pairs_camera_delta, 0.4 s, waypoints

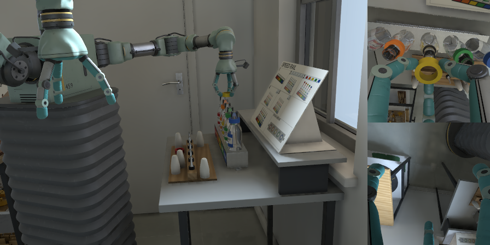R -237 -43 653, 7 96 27, 34 -27 90, 142, tips 0 -82 147, 71 41 147, -71 41 147. L 192 -131 1373, 7 96 26, 60 17 -78, 38, tips 0 26 147, 24 -13 146, -23 -13 146. Base. Camera 516, -7 -96 -27

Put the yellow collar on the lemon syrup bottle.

R: position x=+0 y=+0 z=+0 rotation rx=+0.0 ry=+0.0 rz=-0.1 | L: position x=+2 y=+22 z=+3 rotation rx=+0.0 ry=+0.0 rz=+0.0 grip=-15 thumb thumb_x=+0 thumb_y=-9 thumb_z=-3 index index_x=-11 index_y=+6 index_z=-5 middle middle_x=+10 middle_y=+6 middle_z=-4 | base forward=+0 left=+0 turn_left=+0.0
